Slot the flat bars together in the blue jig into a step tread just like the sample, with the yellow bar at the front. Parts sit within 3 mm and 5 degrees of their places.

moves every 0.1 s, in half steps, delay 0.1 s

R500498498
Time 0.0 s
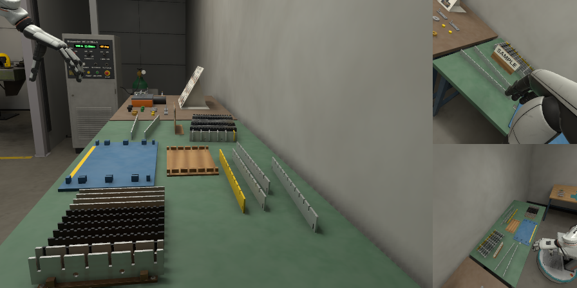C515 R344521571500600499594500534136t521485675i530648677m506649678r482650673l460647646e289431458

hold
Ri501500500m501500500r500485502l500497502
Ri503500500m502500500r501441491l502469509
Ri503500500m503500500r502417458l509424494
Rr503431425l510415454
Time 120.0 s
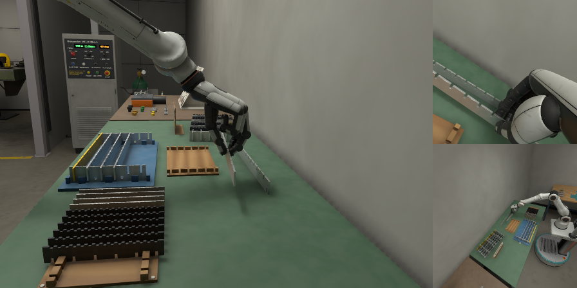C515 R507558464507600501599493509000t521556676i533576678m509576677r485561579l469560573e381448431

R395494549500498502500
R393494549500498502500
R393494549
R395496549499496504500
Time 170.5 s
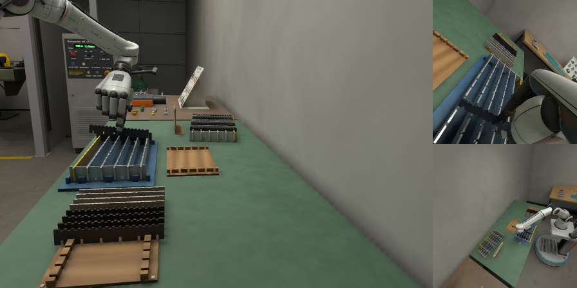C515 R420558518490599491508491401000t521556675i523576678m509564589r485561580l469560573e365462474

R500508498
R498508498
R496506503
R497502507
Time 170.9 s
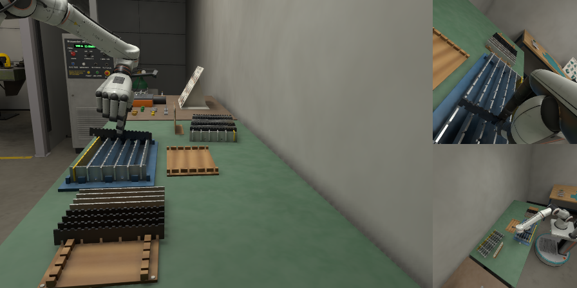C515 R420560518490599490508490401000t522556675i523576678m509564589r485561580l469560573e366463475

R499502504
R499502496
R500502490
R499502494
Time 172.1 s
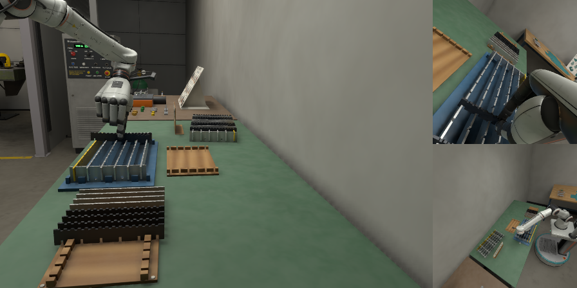C515 R420563519495599491507491401000t522556675i523576678m509564589r485561580l469560573e365463476

R503506495501500496500
R506504497502500498500
R504502497502500498500
R498504498
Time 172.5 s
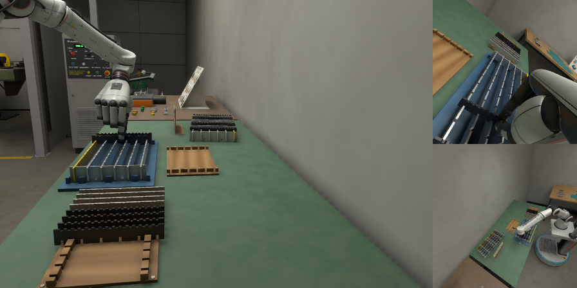C515 R421565519498600491507491401000t522556675i523576678m509564589r485561580l469560573e365463476

R495504497500500498500
R497506496499500496500
R498508498
Rt503514495i502488495
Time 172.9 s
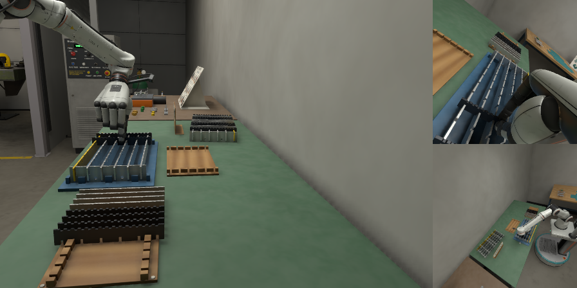C515 R421566519500600491507491401000t522556675i523575678m509564589r485561580l469560573e364463476

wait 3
R499502496t502509497i501491497
Rt501503499i501497499
Rt500499500i500501500
Rt500499500i500501500
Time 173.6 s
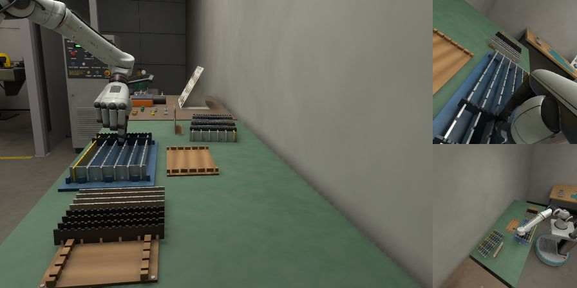C515 R421567519500600491507491401000t521556675i523576678m509564589r485561580l469560573e364463476

Rt500498500i499502500
Rt500498500i499502500
R500496498i500502500
R500484498i500502500
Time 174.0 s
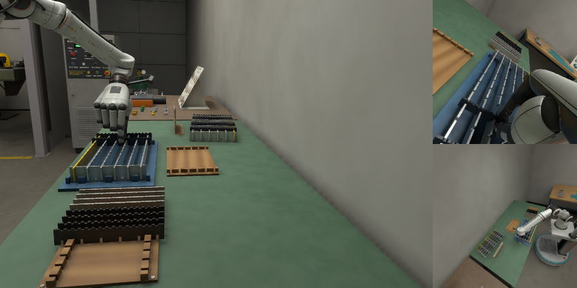C515 R421567519500600491507491401000t521553675i523578678m509564589r485561580l469560573e365463476

R499470496i500503500m500499502r500499501l500499501
R500454490i499504500m500497505r501499502l500497504
R502450479502500500500t500498501m500499504r501497509l500499503
R512458451502498500500m500499509r500499507l501498507
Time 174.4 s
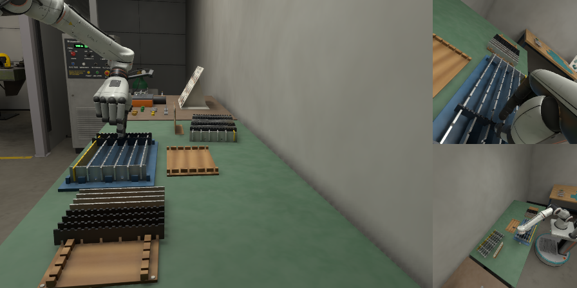C515 R421560518500600491507491401000t521553675i523581678m509562593r486560582l469557575e364461474

R519476422t500498501m500501507r500499504l501499505
R523490400m500500505r500500503l501500504
R524500394502498500500m500500503r500500503l501500502
R525504390m499500503r500500503l500500502
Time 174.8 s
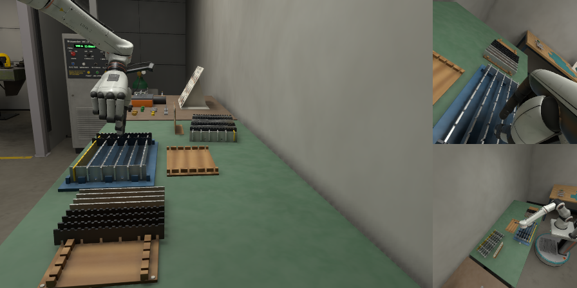C515 R425556501500600493508493401001t521550676i522583678m509562600r486558589l469557581e362451464

R526502386m499500503r500500503l500500502
R525502388500500500500m500500503l500500502
R525504388500498500500r500499502
R525504390m500500502l501499501
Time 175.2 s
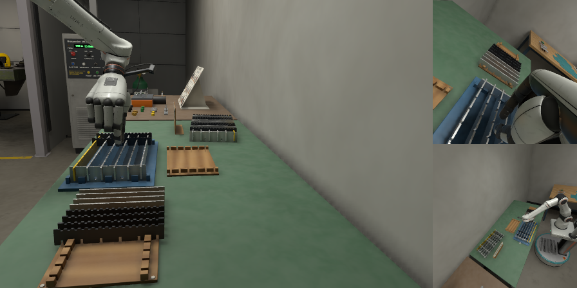C515 R431558477500600495510496401001t521550676i522583678m509562604r486558592l469556583e360443450

R527504388500498498500l501499501
R527504388
R527504388500498500500
R527504388
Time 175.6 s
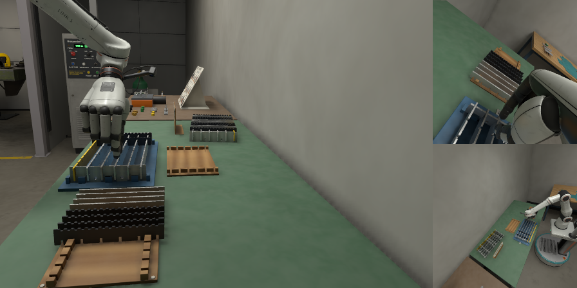C515 R436559454500600497511497401001t521550676i522583678m509562605r486557593l470555585e358438439

R527502388
R525502390500498498500
R525504390
R527504390
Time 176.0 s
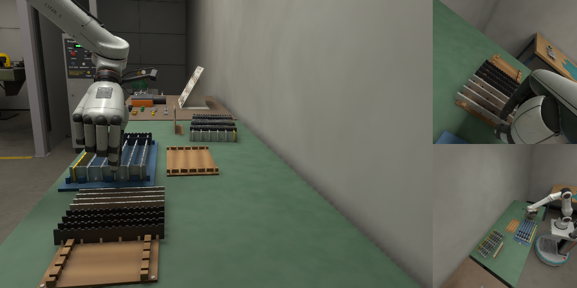C515 R442560430499600499513499401001t521550676i522583678m509562605r486557593l470555585e356436430

R527504390498500498500
R527504390500498498500
R527504388500498498500
R525504392
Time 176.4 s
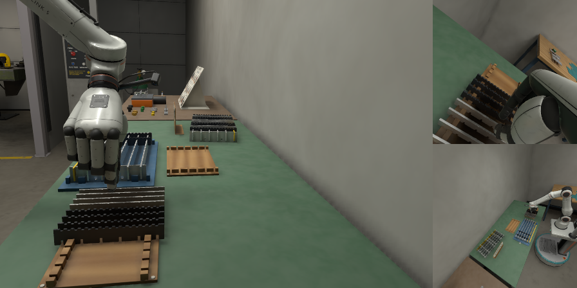C515 R448562406499600500514501401001t521550676i522583678m509562605r486557593l470555585e357435423

R527506398498498498500
R522508409
R516510428498500498500
R510512455
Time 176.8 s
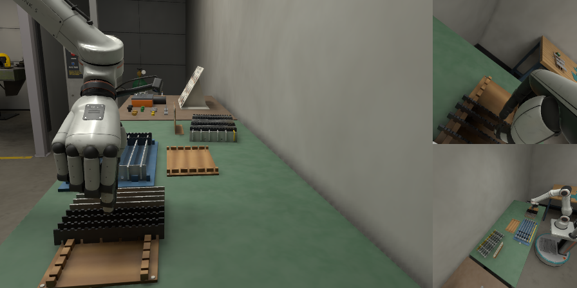C515 R452563386499600501515502401001t521550676i522583678m509562605r486557593l470555585e360436418

R508512476
R504508489498500498500
hold
hold
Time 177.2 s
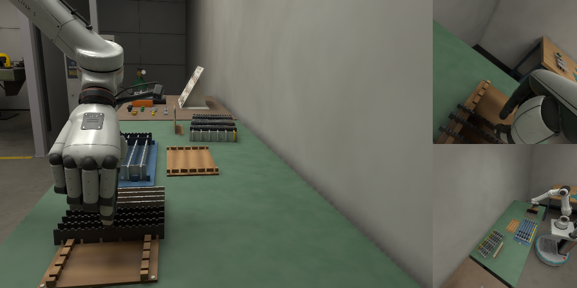C515 R454566381499600501515501401001t521550676i522583678m509562605r486557593l470555585e363437416

hold
hold
hold
R498500502
hold
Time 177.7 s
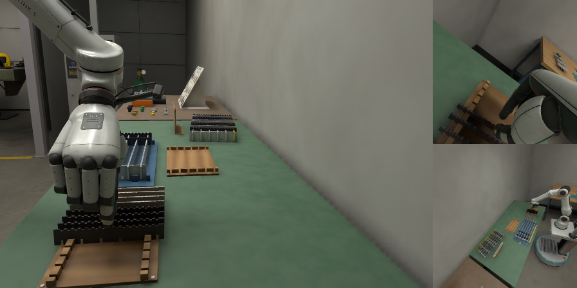C515 R454566381500600501515501401001t521550676i522583678m509562605r486557593l470555585e363437416

R498498502
hold
hold
R498506498
R499514496500500498500
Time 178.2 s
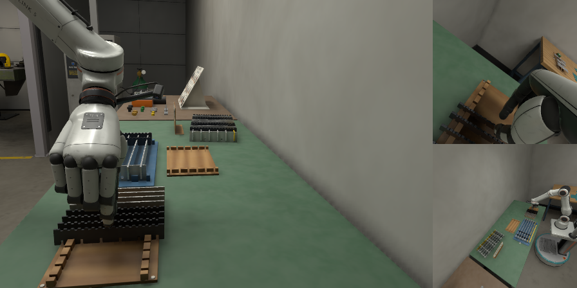C515 R454566381500600500515501401001t521550676i522583678m509562605r486557593l470555585e363437416

R499522496
R500522498
R498520498
R498516498
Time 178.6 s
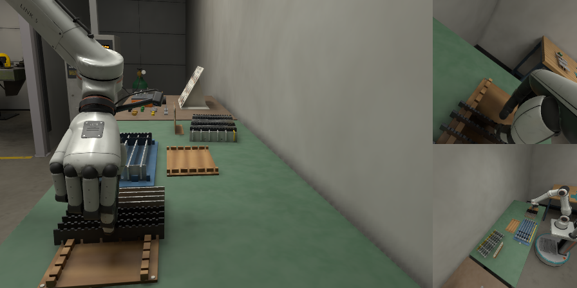C515 R454570381500600500515500401001t521550676i522583678m509562605r486557593l470555585e365438416

R499512496
R500510498t500502500i500499500
R498506502t500505500i500497500
R497500509t501500500
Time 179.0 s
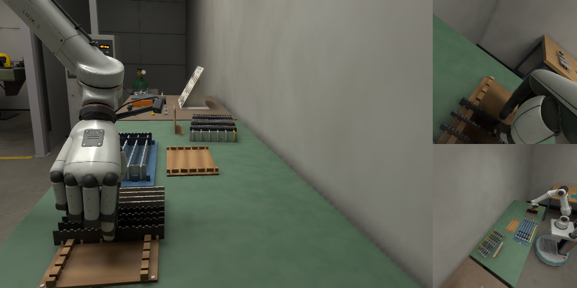C515 R454573380500600500515500401001t521550676i522583678m509562605r486557593l470555585e367439415

R497498507t500498500i500497500
Ri500497500
Ri501496501
hold
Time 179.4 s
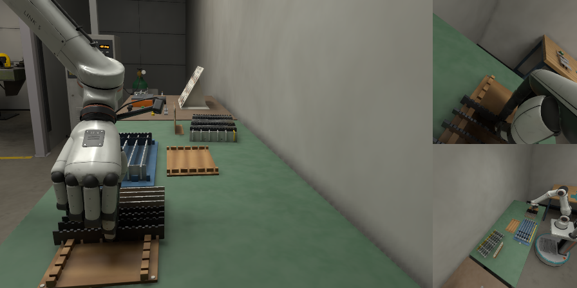C515 R454573381500600500515500401000t522554676i523579678m509562605r486557593l470555585e367439416

Ri501495500
Rt500503499i500494497m500500499l500500499
Rt501509497i502489495m500499495r500500496l500500496
Rt501515495i502486493l501500496
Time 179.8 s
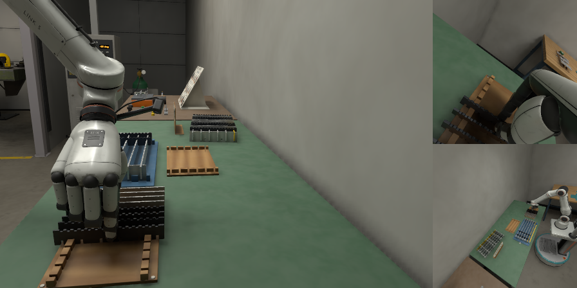C515 R454573381500600500515500401000t522554676i523576679m509562605r486557593l470555584e367439416

Rm500500495r500500496l501501496
Rt501513496i502486495m500500495r500500496l501501496
R498492500t501512496r499500496
R498480500m500500496r499501496l500501497
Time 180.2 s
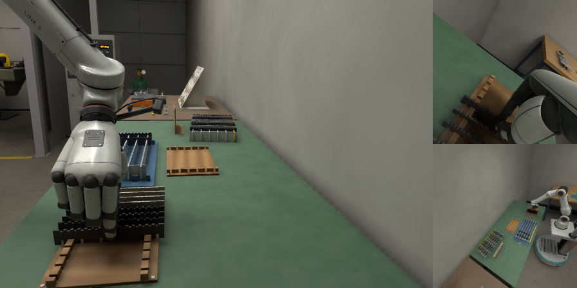C515 R454574381500600500515500401000t522556675i523576678m509562599r486557588l470556579e367439416

R498460502m500500496r500501496l500501497
R498442502
R493440516m500500496r500501496l500501497
R487452539498500502500
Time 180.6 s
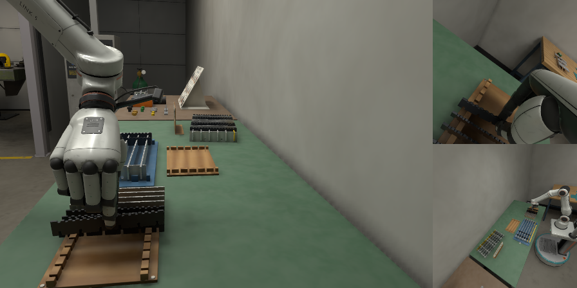C515 R454566382501600500515500401000t521556675i523576678m509562594r486558583l470558575e362437416

R482470568t502512496m500501497r499502498l500501498
R478482591498502502500
R473490602498502502500m500502498r499502499l500501499
R472496607499502504500
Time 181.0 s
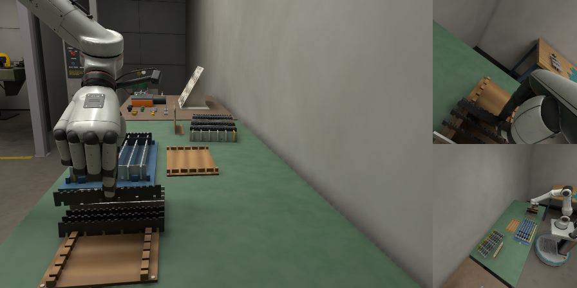C515 R451558395500600499514499401000t521556675i523575678m509563590r486559580l469559573e356435420

R470498607
R472496605501502504500
R470496605
R472498605501502504500
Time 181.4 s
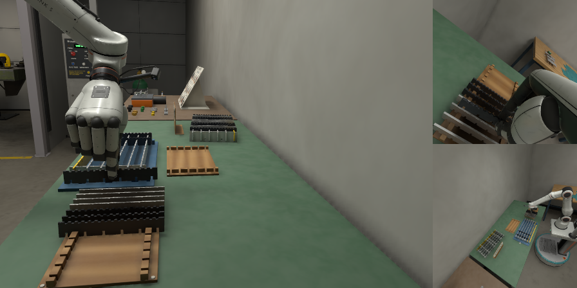C515 R445557417499600496513496401000t521556675i523575678m509564589r485560580l469560572e355435426

R472498605501502506500
R472496607
R472496607501500504500
R470496605501502504500
